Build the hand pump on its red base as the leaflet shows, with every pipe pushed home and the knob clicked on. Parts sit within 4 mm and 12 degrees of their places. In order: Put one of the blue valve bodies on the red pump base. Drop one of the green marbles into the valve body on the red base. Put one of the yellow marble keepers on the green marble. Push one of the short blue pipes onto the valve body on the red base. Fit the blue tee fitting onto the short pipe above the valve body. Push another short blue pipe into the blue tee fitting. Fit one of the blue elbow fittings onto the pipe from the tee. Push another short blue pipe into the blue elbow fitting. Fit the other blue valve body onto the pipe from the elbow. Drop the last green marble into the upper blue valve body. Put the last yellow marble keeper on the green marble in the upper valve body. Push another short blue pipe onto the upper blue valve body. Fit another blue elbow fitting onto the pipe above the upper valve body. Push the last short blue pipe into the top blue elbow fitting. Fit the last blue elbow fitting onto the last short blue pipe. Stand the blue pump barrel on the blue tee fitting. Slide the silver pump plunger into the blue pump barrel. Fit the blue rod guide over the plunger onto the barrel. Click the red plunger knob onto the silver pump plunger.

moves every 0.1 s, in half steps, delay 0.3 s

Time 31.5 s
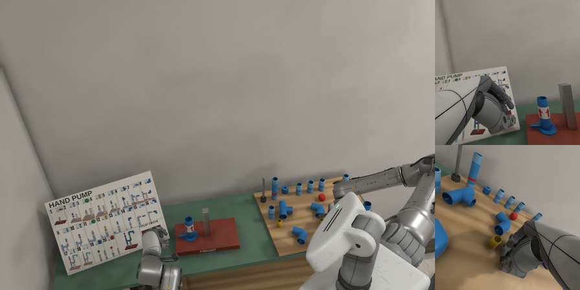C536 R600821537500600500512500599010t516536635i526559636m507566635r489543571e664716494 L432793504524572565545551426011t516463634i526436635m506435635r489456571e446785368

Rt501512496i498496498m500494497r500500497
Rt501514495i499494497m500493497
R502498498t501513496i499495498r500500497
R502486498t501512497r500500497
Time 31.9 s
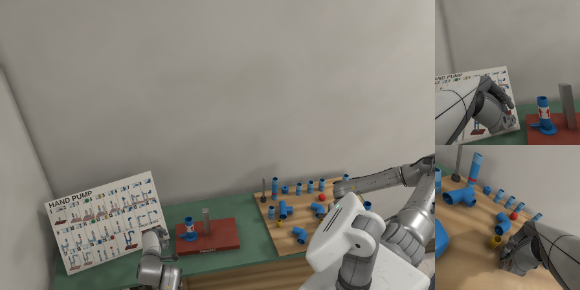C536 R600821537500600500512500599007t516538635i526556636m507566636r489543571e664716494 L432793504524572565545551426011t516463634i526436635m506435635r489456571e446785368

R502470498t500511497m499493497r500500497
R498452498t500510497m499492497r500500497
R492436496t500511497i499498500r500501497
R484416498500498500500t500511497r500501497
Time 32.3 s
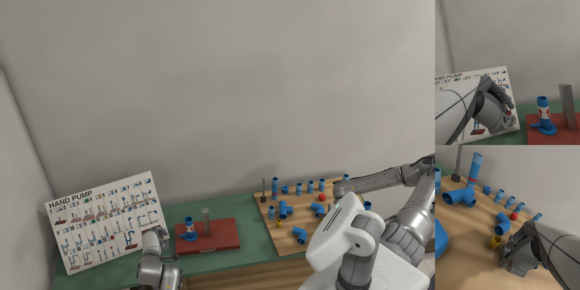C536 R600821537500600500512500599004t517540634i526555635m507566635r489543567e664716494 L432793505524573564545551426011t516463634i526436635m506435635r489456571e446785368

R472406497500496500500t500511496i499498499r500501497
R456404497t500510496
R442408494498496500500t500510496r500501498
R428418494498496500500t499510497m500491496
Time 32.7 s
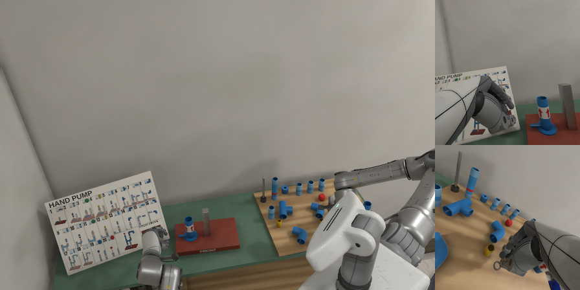C536 R598805537500600500511500599003t517541635i525554635m506566636r489544563e666705491 L432793504524573565545551426011t516463634i526436635m506435635r489456571e446785368

R416430496500496500500t499510497r500502499
R406440495500496500500t499510497
R402448495500496500500t499510497
R398458493500496500500t499510497i500499500e420528554
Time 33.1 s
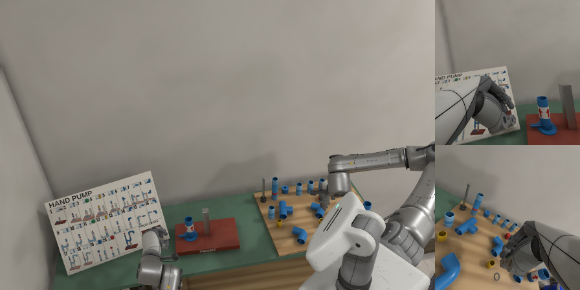C536 R587789537500600500509500600003t517540634i525554635m506566636r489545561e663703493 L432793504524573565545551426011t516463634i526436635m506435635r489456571e446785368

R396464493500494500500t499510497
R394470493500494500500t499510497
R394476493500496500500t498510496
R392480493502496500500t498510496
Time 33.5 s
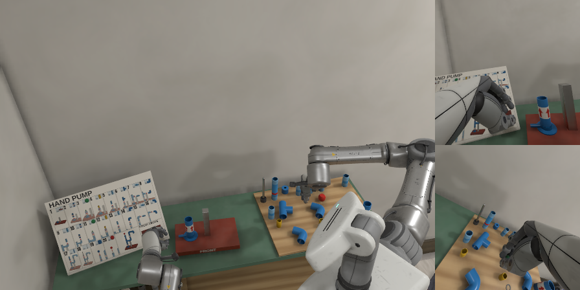C536 R564777536500600500506500600003t517540634i525554635m507566635r489547560e646709505 L432793505524573564545551426011t516463634i526436635m506435635r489456571e446785368

R392484493502494500500t498510497
R392488493502494500500t498510497
R392492493500496500500t498510497
R390494493500496502500t498510497
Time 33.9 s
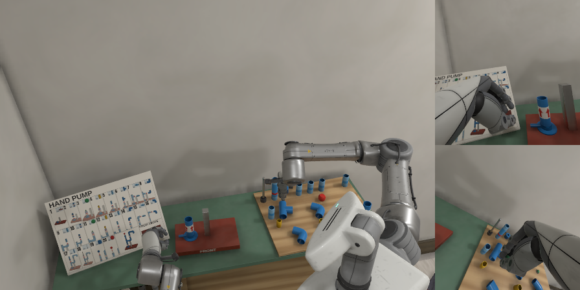C536 R544773535500600500503500600003t517540634i526554635m507566635r489547560e631714512 L432793504524573564545551426011t516463634i526436635m506435635r489456571e446785368

R392498493502494502500t498510497
R392500493502494502500t498510497
R392502495502494502500t497510497
R392506495t497510497
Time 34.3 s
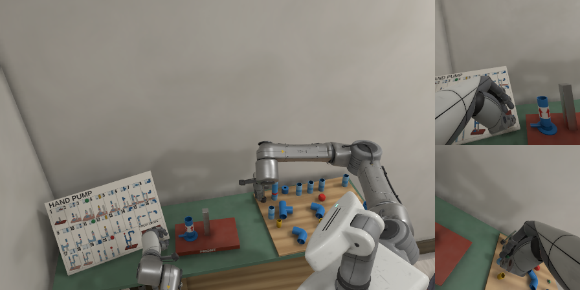C536 R518772534500600499499501600003t517540634i526554635m507566635r489547560e603718516 L432793504524573565545551426011t516463634i526436635m506435635r489456571e446785368

R394510495502496502500t497510497
R394512495502496502500t497510497
R394514495502496502500t497510497e395520469
R396520493502496502500t497510497
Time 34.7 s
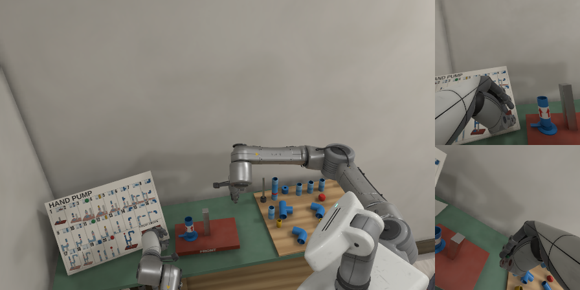C536 R495773533500600499495501600003t517540634i526554635m507566635r489547560e581720514 L432793504524573565545551426011t516463634i526436635m506435635r489456571e446785367

R398526495502496502500t497510497
R400534497502496502500t497510497
R410542498502496502500t496510497
R430548498t496510497
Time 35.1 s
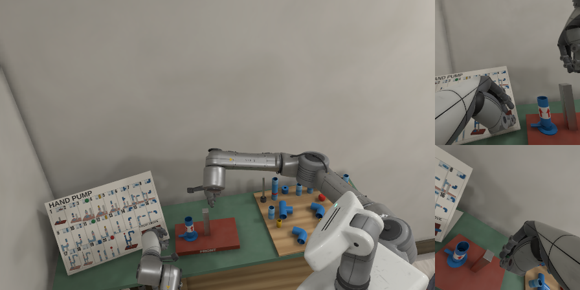C536 R475776532501600499493501600003t517540634i526554635m507566635r489547560e565722509 L432793504524573565545551426011t516463634i526436635m506435635r489456571e446785367

R454550499504498504500t496510497
R480540499t496510497i499500500
R498528502t496510497m500491496
R504516502t496510497
